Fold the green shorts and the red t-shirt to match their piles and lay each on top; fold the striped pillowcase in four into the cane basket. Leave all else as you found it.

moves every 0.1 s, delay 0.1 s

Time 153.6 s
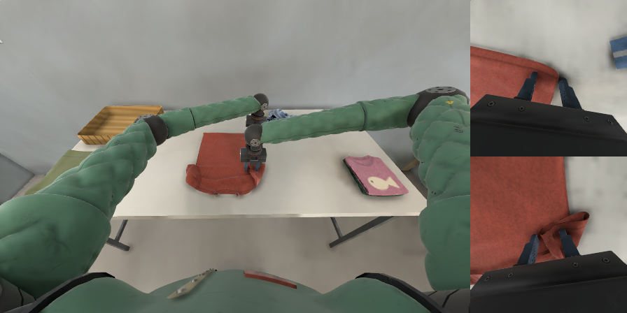C549 R518656364500600500600500498034e634560341 L526657426494600500600506495034e420592361 E500548

R501499499500500500490 L495502499500500500492
R501499499500500500490 L495502499
R501499499500500500490 L495502499500500499493
R501499499 L494502499
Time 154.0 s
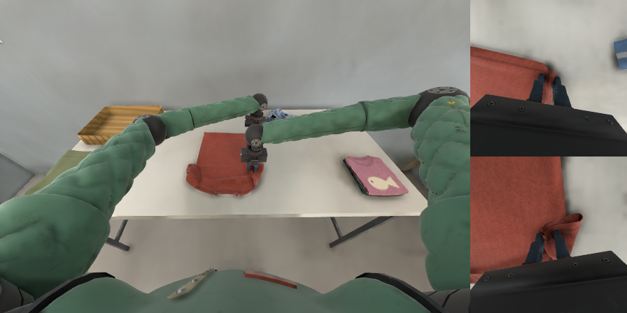C549 R518656364500600500600500498012e635560340 L524657426494600501600506495012e419592361 E500548

R501499499500500500494 L494502499500500500494
R501499499500500500494 L494503499500500500494
L495503499
hold
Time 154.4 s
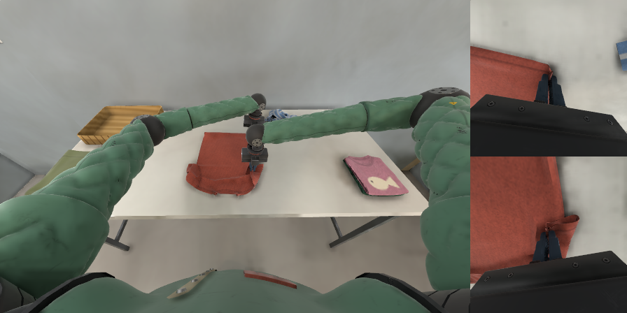C549 R519656364500600500600500498004e635560340 L523657426495600501600505495005e417592361 E500548

hold
hold
R500494499 L498501498
R500488498 L498498498
R500482497 L497495498
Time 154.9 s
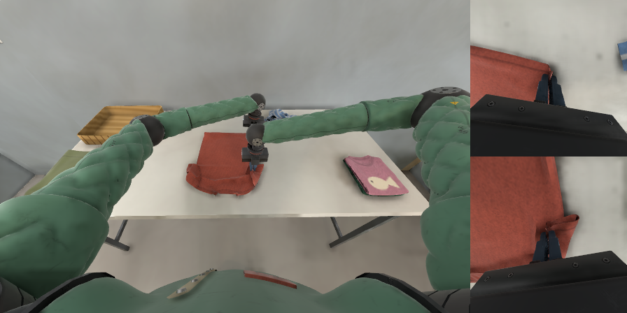C549 R519655364500600500600500498004e636560339 L522657426495600501600505495005e417592360 E500548

R499478496 L497492498500500499500
R499475496e502488499 L496489498e501496501
R499474496e500486500 L495488498500500499500
R498475495500501498500 L493488499500500498500
